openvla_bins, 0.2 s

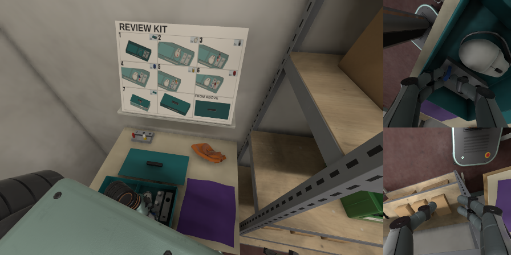R 304 474 538, 11 52 85, -91 -29 30, 39, tips 0 -29 146, 12 27 147, -12 27 147. L -165 371 656, 30 65 70, -37 -59 71, 11, tips 0 14 145, 12 -14 146, -12 -13 146. Base. Head 22 50. Camera 1596, 0 -64 -77

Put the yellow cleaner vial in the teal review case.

128 128 128 128 128 128 79 128 128 128 128 128 128 128 128 128 128 115 116 128 128 128 22 128 128 128 128 128 128 128 128 128 128 128 128 128 128
